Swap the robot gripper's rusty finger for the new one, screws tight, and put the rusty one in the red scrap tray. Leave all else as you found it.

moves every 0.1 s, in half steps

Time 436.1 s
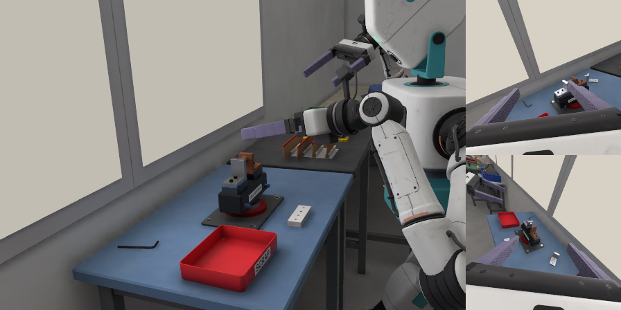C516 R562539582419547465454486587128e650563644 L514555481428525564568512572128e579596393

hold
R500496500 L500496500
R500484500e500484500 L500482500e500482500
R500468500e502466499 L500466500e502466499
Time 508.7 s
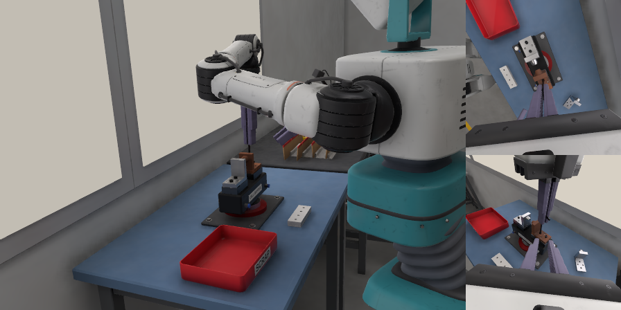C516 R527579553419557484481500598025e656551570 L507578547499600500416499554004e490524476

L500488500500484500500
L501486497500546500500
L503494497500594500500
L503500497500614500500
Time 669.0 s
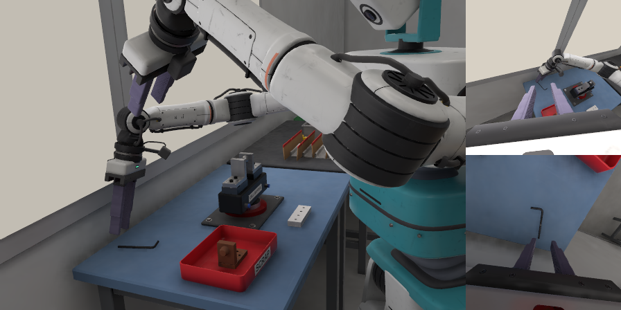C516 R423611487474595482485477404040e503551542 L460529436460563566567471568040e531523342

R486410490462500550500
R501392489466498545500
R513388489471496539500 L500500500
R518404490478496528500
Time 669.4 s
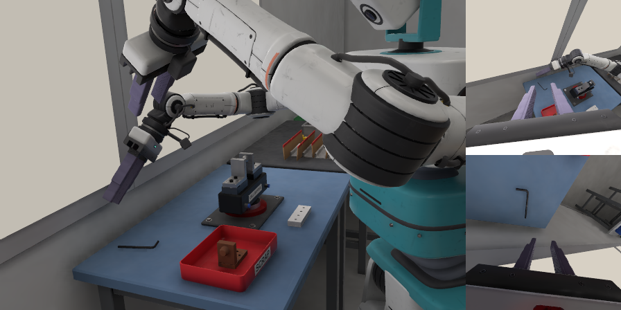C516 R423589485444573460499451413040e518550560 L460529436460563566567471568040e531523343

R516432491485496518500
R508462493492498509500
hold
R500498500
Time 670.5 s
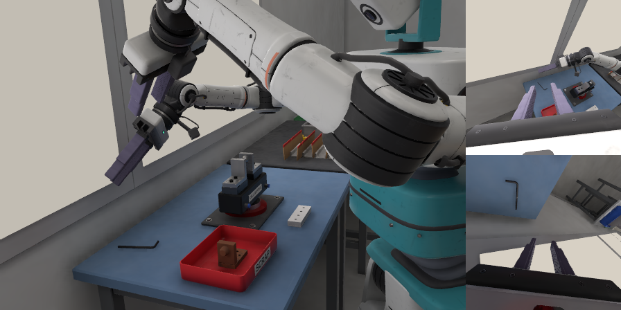C516 R425579484439565454504445417040e522549564 L460529436460563566567471568040e531523343

done
